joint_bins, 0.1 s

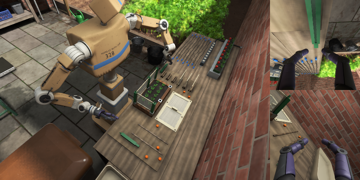R joints -21 62 -49 113 55 10 80, 363 -343 235, 97 25 0, 16 -60 78, 38, tips 0 -28 146, 0 27 147. L joints 73 53 -121 76 -58 -27 119, 326 589 55, 0 49 -87, -100 0 0, 37, tips 0 27 146, 0 -27 147. Torso joints 647. Base. Camera 675 -620 1073, -33 52 -79, 82 58 4

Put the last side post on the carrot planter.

128 128 128 128 128 128 128 78 128 128 128 128 128 128 133 124 131 141 113 126 145 78 128 128 128 128 128 128 128 128 128 128
